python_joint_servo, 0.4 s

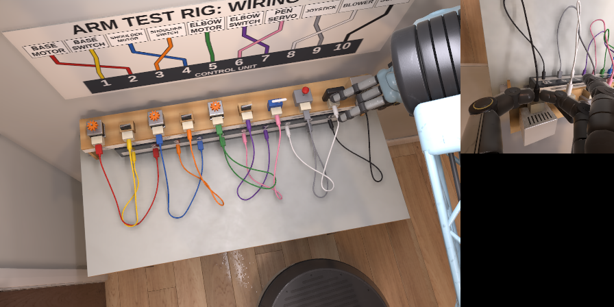R joints -4 65 -39 98 -110 -62 21, 688 -171 151, 1 37 -93, 7 92 37, 7, tips 0 -17 157, 30 94 176, 0 13 159, -30 101 175. Torso joints 765. Base. Camera 362 338 1157, 28 -8 -96, -27 -96 0
arm.servo_j([-0.075, 1.127, -0.687, 1.703, -1.926, -1.084, 0.366])
arm.gripper.move(0.007)
arm.move_thumb(0.000, -0.017, 0.157)
arm.move_index(0.030, 0.094, 0.176)
arm.move_middle(0.000, 0.013, 0.159)
arm.move_ring(-0.030, 0.101, 0.175)
torso.move(0.765)
base.move(0.000, 0.000, 0.000)

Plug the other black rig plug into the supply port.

arm.servo_j([-0.224, 0.944, -0.725, 1.981, -1.781, -0.839, 0.242])
arm.gripper.move(0.020)
arm.move_thumb(0.000, -0.024, 0.158)
arm.move_index(0.030, 0.119, 0.162)
arm.move_middle(0.000, 0.021, 0.160)
arm.move_ring(-0.030, 0.118, 0.163)
